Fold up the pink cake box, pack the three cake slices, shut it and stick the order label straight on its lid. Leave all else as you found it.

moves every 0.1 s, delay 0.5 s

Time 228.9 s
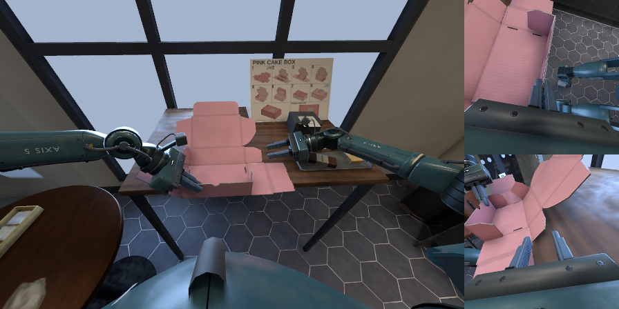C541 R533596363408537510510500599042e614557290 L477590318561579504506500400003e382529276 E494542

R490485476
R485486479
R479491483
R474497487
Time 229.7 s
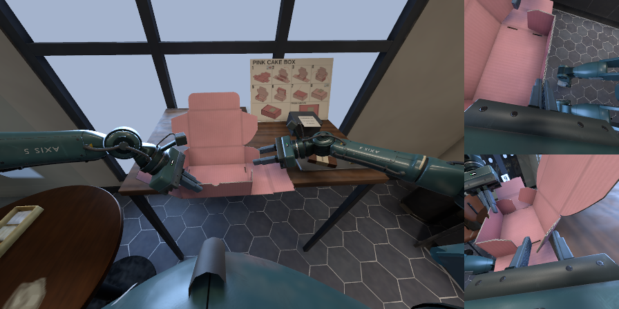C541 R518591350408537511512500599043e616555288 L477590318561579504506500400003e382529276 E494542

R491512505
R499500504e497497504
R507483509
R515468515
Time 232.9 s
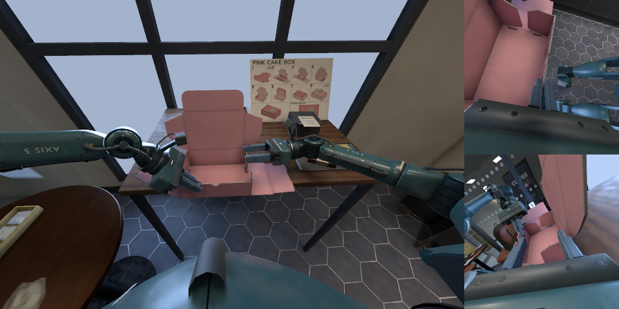C541 R510582343401509494496525597061e611562291 L477590318562579504506500400003e382529276 E494542

R497509497500497498500
R498508499500498498500
hold
hold
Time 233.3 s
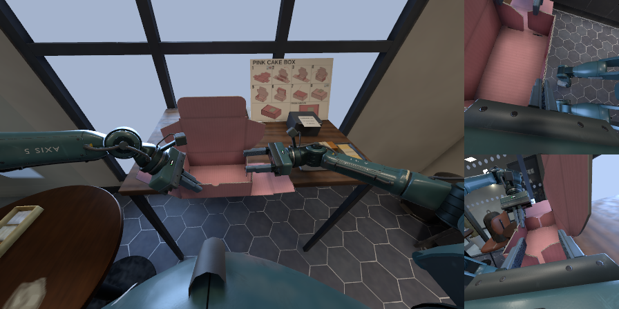C541 R510584339400508495495499600064e613565287 L477590317562579503506500400003e382529276 E494542

hold
hold
L501500501500499500531
hold
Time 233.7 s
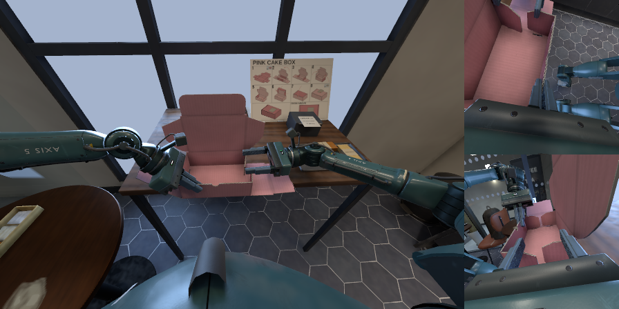C541 R509584339401509494493495600071e613565288 L477590318561579504505500400003e382529276 E494542

hold
hold
hold
hold
R500509499500499498507 L492491500
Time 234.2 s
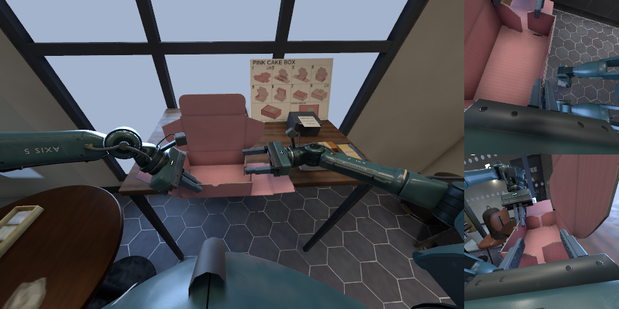C541 R509584339401509493493495600071e613565288 L477590318561579504506500400008e382529276 E494542

R500509500 L477473499
R500510500 L466463499502502500500
R500510500 L462466500506505501500
L462477503513508502500
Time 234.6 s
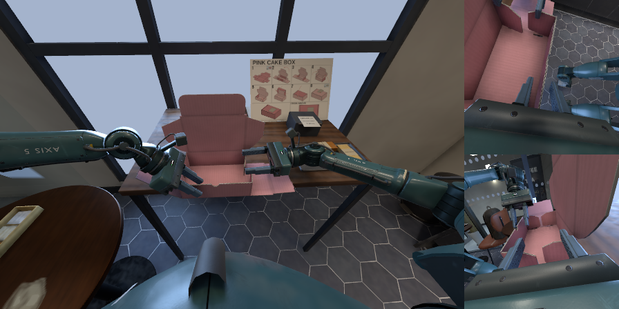C541 R509584339401509493493496600071e613565288 L478590318561579504506500400034e382529276 E494542

R501510500 L461487507521512503500e482504463
L460494509526516503500e485509464
L460497509528517503500e487514463
L461499510529516504500e490513464
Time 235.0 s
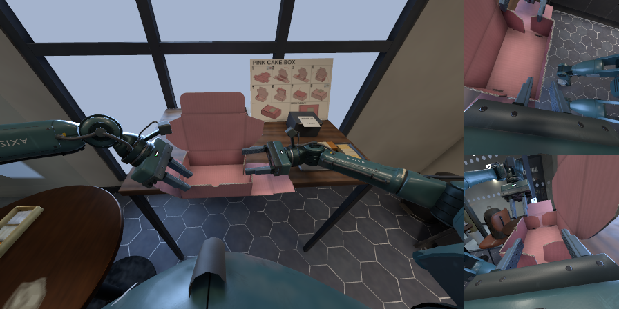C541 R509584340401509492492495600077e612565288 L469580317561579505505502400034e377527268 E494542

L462501512529516504500
L467507516528517504500
L472517521527516504500
L480527527525515503500
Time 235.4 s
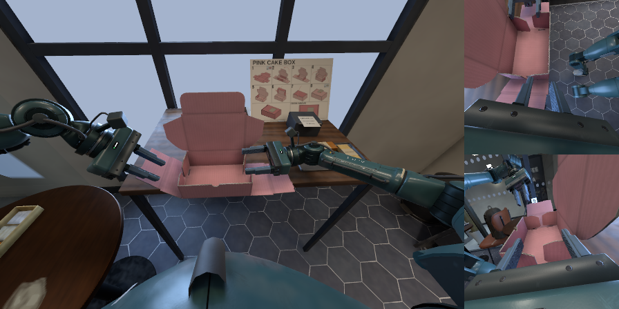C541 R509584340401509492492495600077e612565288 L451573319561578518488531406034e369529252 E494542

R501510500 L487535532524514503500
L499535531520511503500
L516526524512507502500
L527511516507504505500
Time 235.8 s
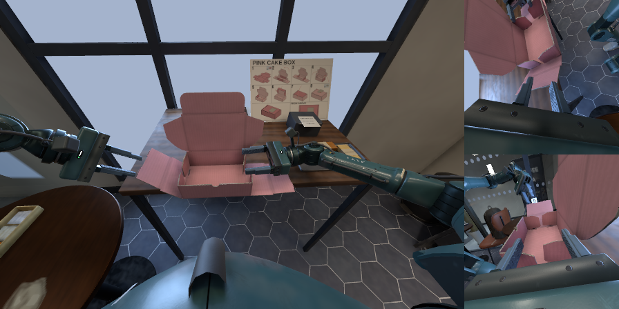C541 R509584340401509492492495600077e612565288 L435574324563569535464566434034e366535238 E494542

Re500502499 L530495510504501511500e506486521
L529483506506500516500
L528479505510502520500
L529480505512503522500
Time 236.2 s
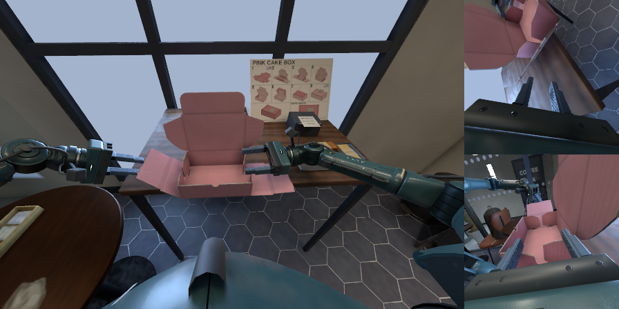C541 R509584340401509492492495600078e612565288 L429587337569558544452582468034e366539243 E494542

L530483505513503523500
L529488505512502520500
L527497505508500513500
L519501504504499506500
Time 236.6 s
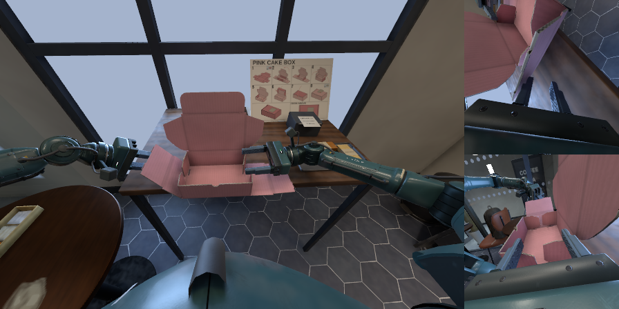C541 R509584340401509492492495600078e612565288 L441586342561563548439576478034e369535253 E494542

L509502502502499502500
R500510500499501498500 L503501501
hold
hold
